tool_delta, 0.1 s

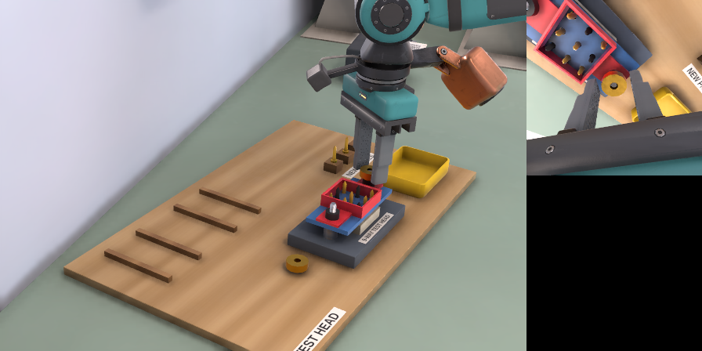R 167 489 974, 0 100 0, -42 0 91, 36. Camera 575, 2 46 89, 100 -5 0

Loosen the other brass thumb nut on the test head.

R499500500500500500464
